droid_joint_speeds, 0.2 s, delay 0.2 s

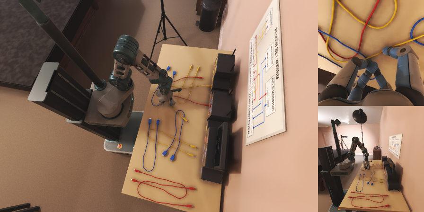R joints -58 66 17 137 -3 33 111, 388 121 26, -10 6 -99, -46 -89 0, 0, tips 0 -4 155, 56 0 158, 0 10 156, 11 0 139. Torso joints 575. Base. Camera 506 -336 1064, -13 36 -92, 99 11 -10

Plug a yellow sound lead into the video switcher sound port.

[-0.17, 0.15, -0.29, -0.06, -0.02, 0.35, 0.04, 1.00, 0.000, 0.000, 0.000, 0.000, 0.000, 0.000, 0.000, 0.000, 0.000, 0.000, 0.000, 0.000, -0.001, 0.000, 0.000, 0.00]
